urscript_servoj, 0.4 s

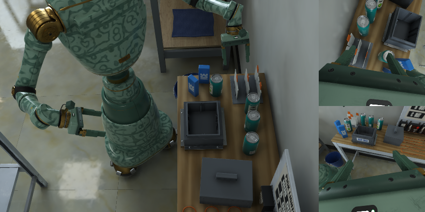R joints -2 38 17 120 -118 92 -92, 397 -269 272, 42 76 -50, 91 -33 26, 110. L joints 11 43 5 109 88 -99 9, 467 371 211, 48 -28 -83, -54 -84 -2, 86. Torso joints 445. Base. Camera 1170 -422 1397, -50 27 -82, 59 80 -10
servoj([-0.0435, 0.6551, 0.2885, 2.0873, -2.0586, 1.6089, -1.6121]) # right
rq_move(0) # right
servoj([0.1839, 0.7441, 0.0893, 1.8953, 1.5397, -1.7342, 0.1552]) # left
rq_move(56) # left
set_torso([0.445])
set_base([0.000, 0.000, 0.0000])

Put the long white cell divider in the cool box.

servoj([-0.0434, 0.6546, 0.2874, 2.0856, -2.0588, 1.6082, -1.6132]) # right
servoj([0.2028, 0.6744, 0.1655, 1.5710, 1.4950, -1.6018, -0.3053]) # left
rq_move(194) # left
set_base([0.000, 0.000, -0.0002])
